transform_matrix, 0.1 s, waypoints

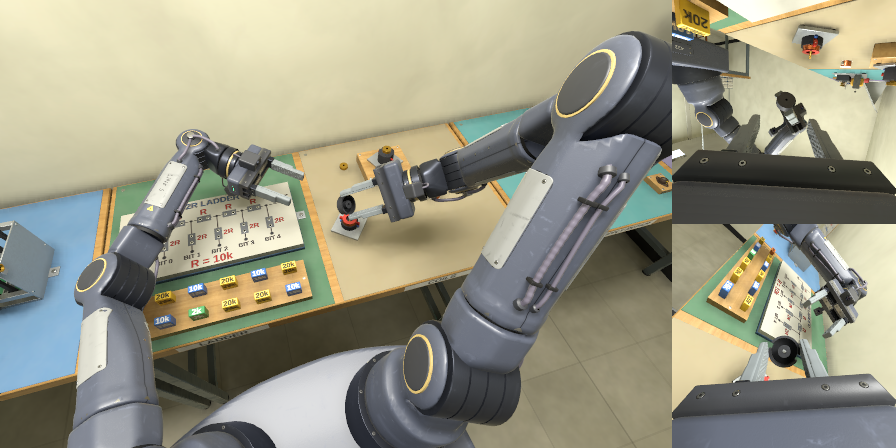R 426 -210 147, 33 83 -45, 71 10 70, 41. L 507 -108 155, -63 -76 -18, 77 -64 0, 64. Camera 40 -27 692, 53 -21 -82, -36 -93 0
right matrix: -0.625 0.709 0.328 0.426 0.551 0.102 0.828 -0.210 0.553 0.698 -0.454 0.147; gripper: 0.041
left matrix: 0.114 0.768 -0.630 0.507 0.137 -0.640 -0.756 -0.108 -0.984 0.000 -0.178 0.155; gripper: 0.064

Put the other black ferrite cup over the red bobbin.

right matrix: -0.741 0.596 0.309 0.436 0.455 0.108 0.884 -0.200 0.494 0.795 -0.351 0.163; gripper: 0.036
left matrix: 0.120 0.767 -0.630 0.508 0.133 -0.642 -0.755 -0.107 -0.984 0.007 -0.179 0.155
